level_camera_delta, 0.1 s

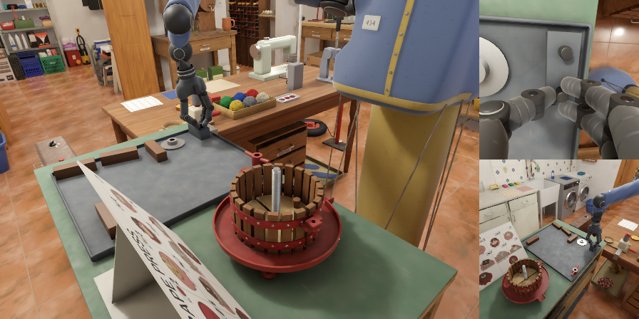R -167 449 1089, 13 99 7, 79 -15 60, 3, tips 0 -15 177, 15 11 178, -15 10 177. Base. Camera 520, -2 49 87, 100 4 0

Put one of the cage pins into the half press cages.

R501484501500500500497t500508497i500496499m500498500 B500500500
